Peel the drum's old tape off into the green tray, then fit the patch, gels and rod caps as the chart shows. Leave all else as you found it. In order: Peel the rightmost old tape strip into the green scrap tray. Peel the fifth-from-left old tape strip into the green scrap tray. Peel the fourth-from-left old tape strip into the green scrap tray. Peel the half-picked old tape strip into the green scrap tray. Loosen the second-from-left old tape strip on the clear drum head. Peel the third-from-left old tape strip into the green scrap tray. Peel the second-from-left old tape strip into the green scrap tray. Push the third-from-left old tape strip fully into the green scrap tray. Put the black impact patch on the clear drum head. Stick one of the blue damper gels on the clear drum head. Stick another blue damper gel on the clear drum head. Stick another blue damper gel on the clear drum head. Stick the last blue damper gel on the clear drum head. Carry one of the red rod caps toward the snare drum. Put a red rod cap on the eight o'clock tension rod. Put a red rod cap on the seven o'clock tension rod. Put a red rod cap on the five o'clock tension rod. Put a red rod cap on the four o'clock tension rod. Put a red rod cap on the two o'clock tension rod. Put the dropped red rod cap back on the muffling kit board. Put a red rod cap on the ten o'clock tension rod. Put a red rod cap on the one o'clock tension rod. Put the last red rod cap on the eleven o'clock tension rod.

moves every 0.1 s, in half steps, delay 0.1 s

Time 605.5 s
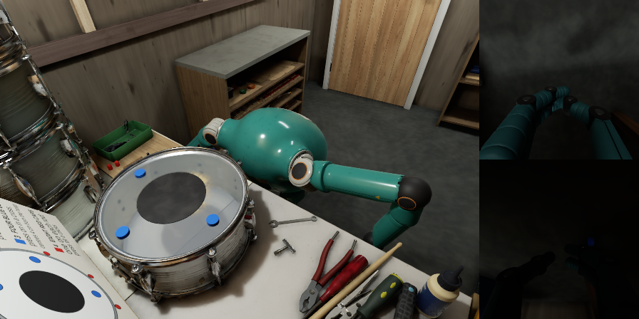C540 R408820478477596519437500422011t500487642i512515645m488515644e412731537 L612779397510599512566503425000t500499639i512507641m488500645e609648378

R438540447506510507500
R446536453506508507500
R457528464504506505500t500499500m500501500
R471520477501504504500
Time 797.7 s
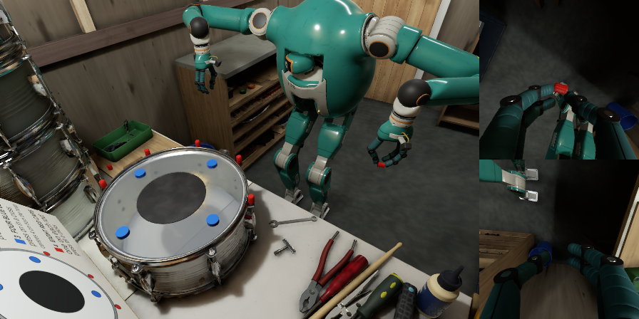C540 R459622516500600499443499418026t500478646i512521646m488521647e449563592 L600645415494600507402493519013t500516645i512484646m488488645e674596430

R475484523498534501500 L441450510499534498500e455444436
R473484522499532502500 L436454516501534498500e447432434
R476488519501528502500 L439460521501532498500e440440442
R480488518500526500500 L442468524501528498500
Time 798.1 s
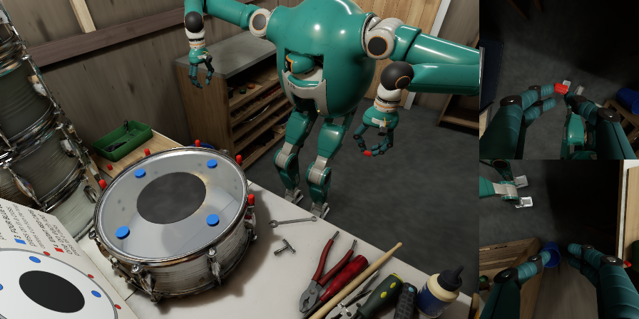C540 R454619521498600499424498435026t500478646i512521646m488521647e455550597 L588634418498600507410495544013t500516645i512484646m488488645e662583416

R480488518498526501500 L443470526501526498500
R480490518498526501500 L438470532501528498500
R480490516498524501500 L434470533501530496500
R483492513499520502500 L429468536501532496500e390512454
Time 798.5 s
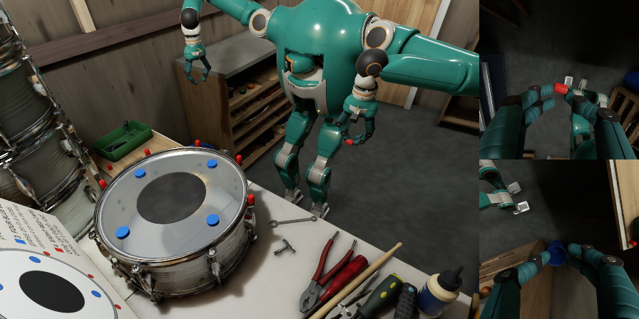C540 R450617525498600498414497449026t500478646i512521646m488521647e460542598 L578629423501600507420497559013t500516645i512484646m488488645e649585408

R488494509501514502500 L425466537501534496500e387480458
R495496505500506500500 L425466537501534496500e390462468
L424464540499534496500e390454476
L426466539499536496500e391446487
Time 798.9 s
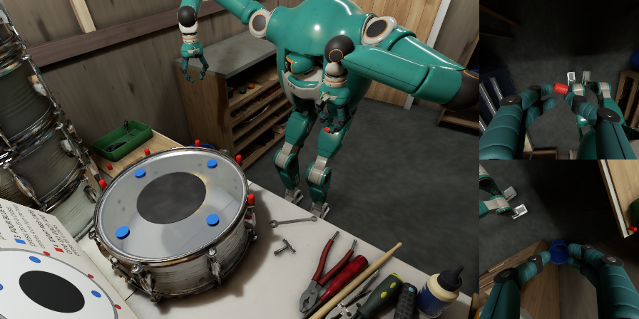C540 R447616527497600498409497459026t500478646i512521646m488521647e463538599 L563622431508600506437500578013t500516645i512484646m488488645e624583400

L428466539499536496500e398444493
L430466538499534496500e405440501
L437470536499530496500e412442512
L451476526499522498500e439452513
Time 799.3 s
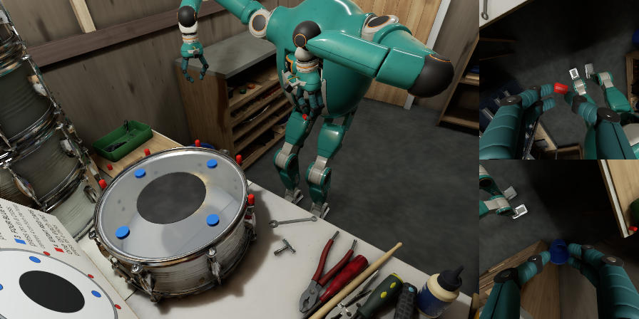C540 R447616527497600499409497459026t500478646i512521646m488521647e463538599 L547615439513599502460503591013t500516645i512484646m488488645e601571398

L467486517500514500500e463466510
L486494508e485484504
L497496503501502502500e495492504
hold
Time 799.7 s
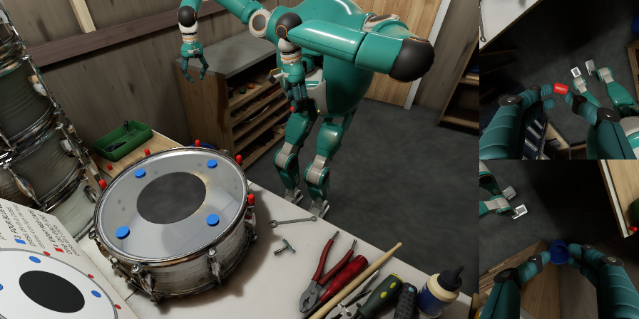C540 R447616527497600498409497459026t500478646i512521646m488521647e463538599 L540611443514599500471504596013t500516645i512484646m488488645e591563400

hold
L500502500500500500500
B505496500
B513491500
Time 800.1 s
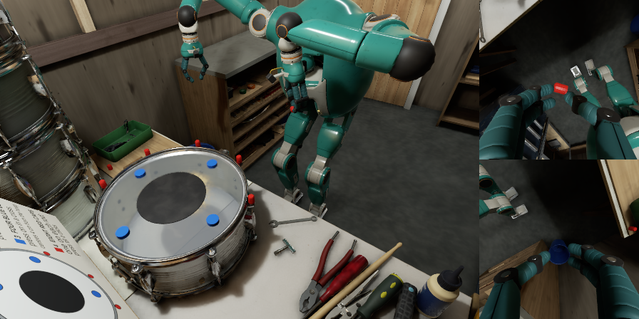C540 R447616527497600498409497459026t500478646i512521646m488521647e463538599 L540611444514599500471504596013t500516645i512484646m488488645e592563401

B521484500
B528478499
L496500499 B534474499
B539470499
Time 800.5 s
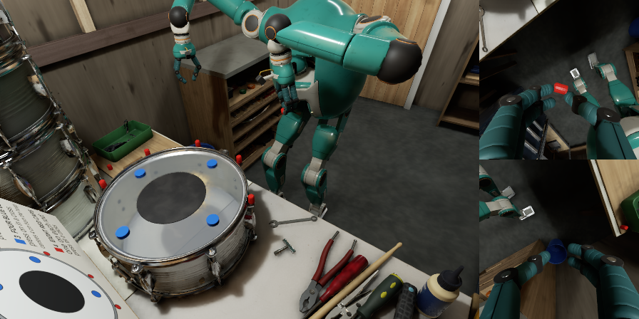C540 R437616525497600498409496459026t500478646i512521646m488521647e453537597 L530611441514599500471504596013t500516645i512484646m488488645e581563398

B543468499
B545466499
Lt500497499i500503500 B546465499
B545466500
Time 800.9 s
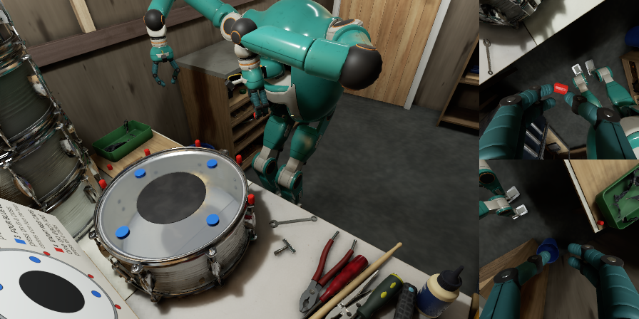C540 R414616521497600498409496459026t500478646i512521646m488521647e431537592 L507611437514599500471504596013t500516645i512484646m488488645e558563394

B543468500
B539471499
L502500499 B533475499
B527479499
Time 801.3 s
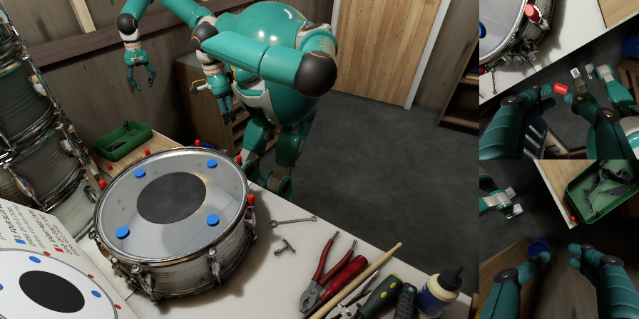C540 R391616516497600498409497460026t500478646i512521646m488521647e408537588 L483611432514599500472504596013t500516645i512484647m488488645e535563389

B520484500
Lt500497499i500505498m500501500 B512491500
hold
hold
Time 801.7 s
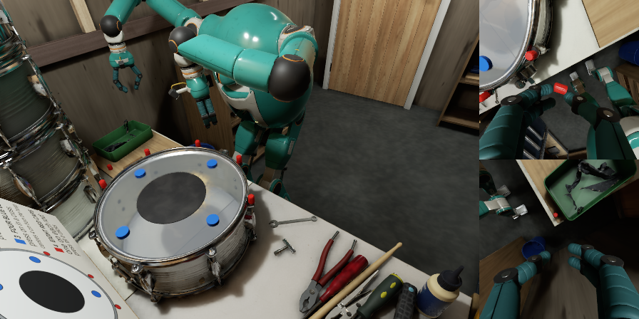C540 R379616514497600498409497460026t500478646i512521646m488521647e396538586 L471611430514599500472504596013t500516645i512484647m488488645e523563386

hold
hold
hold
hold
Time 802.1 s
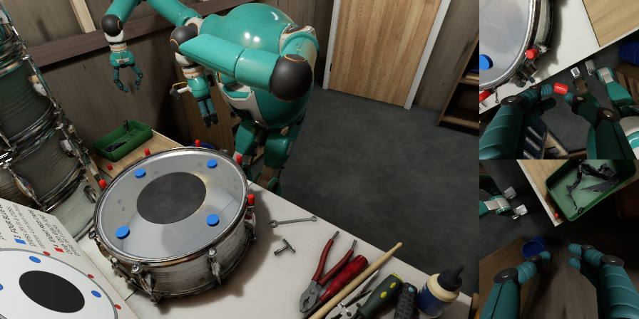C540 R380616514497600498409497460026t500478646i512521646m488521647e396537586 L472611430514599500472504596012t500516645i512484647m488488645e523563386

hold
L499500502
L484502509e487490504
L468502519e468478511
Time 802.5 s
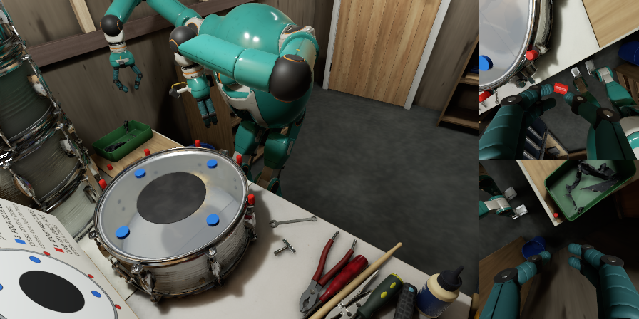C540 R380616514497600498409497460026t500478646i512521646m488521647e396537586 L472611430514599500472504596012t500516645i512484647m488488645e523563386

L447502533e439482521
L427504545
L414506551
L411508554
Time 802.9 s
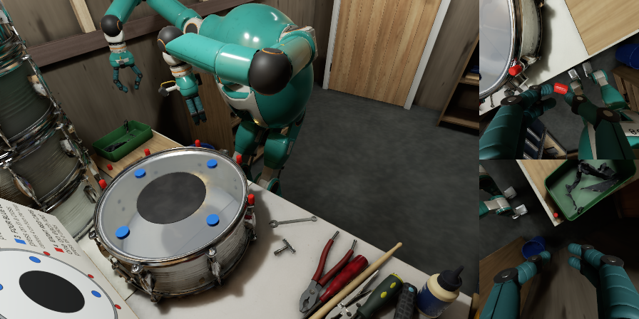C540 R380616514497600498409497460026t500478646i512521646m488521647e396538586 L460612437514599500472504596012t500516645i512484647m488488645e511560391

L413514553501498502500
L416524550
L424546542
L437570534502500499500
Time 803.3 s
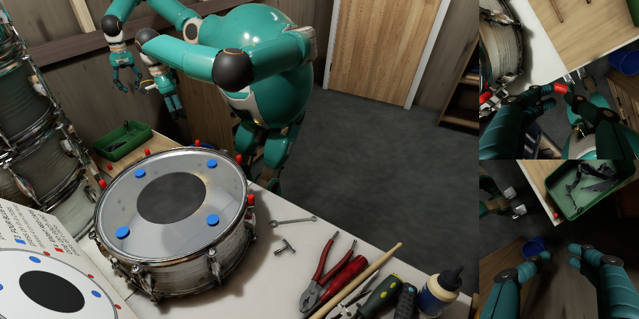C540 R380616514497600498409497460026t500478646i512521646m488521647e396537586 L441615448514599500471504596012t500516645i512484647m488488645e491563402

L453588523
L466594513
L479588508
L485574506
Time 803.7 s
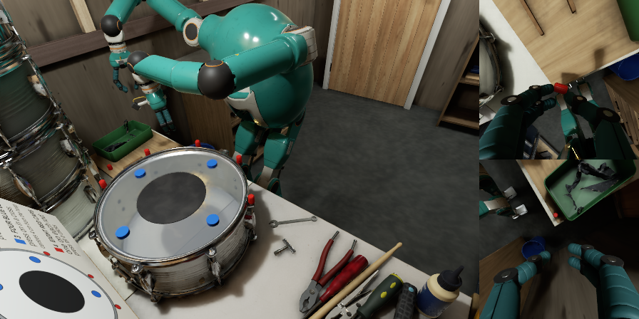C540 R380616514497600498409497460026t500478646i512521646m488521647e396537586 L430633454515599501471504596012t500516645i512484647m488488645e482572410

L490558503
L494548502
L498540501
L500534500
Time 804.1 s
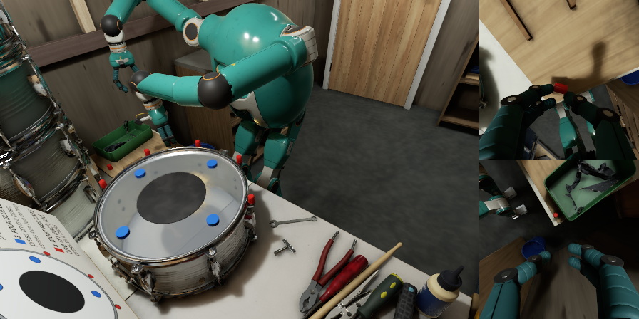C540 R380616514497600498409497460026t500478646i512521646m488521647e396537586 L428648455514599501471504596012t500516645i512484647m488488645e480581413

L502520499
L500506500
hold
hold
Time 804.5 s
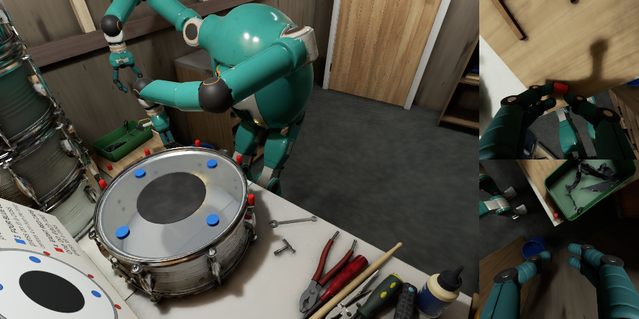C540 R380616514497600498409497460026t500478646i512521646m488521647e396537586 L428651454514599501471503596012t500516645i512484647m488488645e481583413

L500500500
L500504500
L500508500
L500508500
L500508500
L500508500
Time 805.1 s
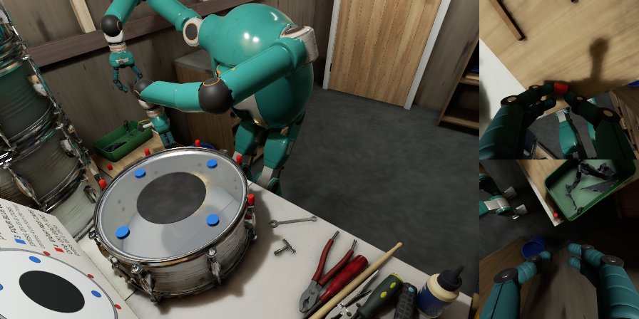C540 R380616514497600498409497460026t500478646i512521646m488521647e396537586 L428652454514599501471503596012t500516645i512484647m488488645e481583413

L500508500
L500506500
L500506500
L500506500
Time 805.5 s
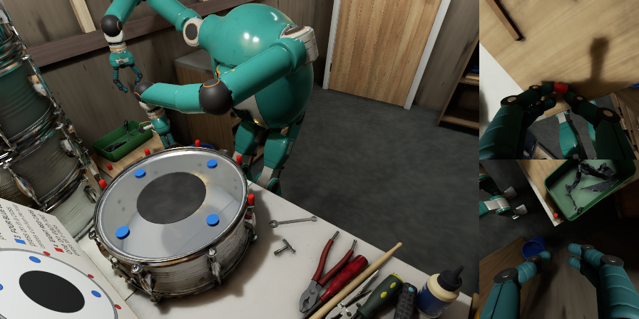C540 R380616514497600498409497460026t500478646i512521646m488521647e396537586 L428654454514599501471503596012t500516645i512484647m488488645e480584413

hold
L501504502
L501506502
L500506500
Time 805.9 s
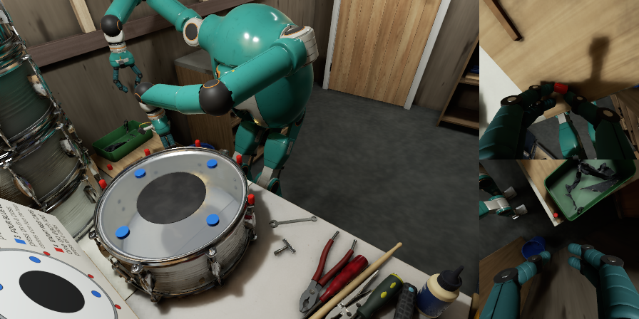C540 R380616514497600498409497460026t500478646i512521646m488521647e396537586 L428655455514599501471503596012t500516645i512484647m488488645e480585413

L500500500
hold
hold
hold
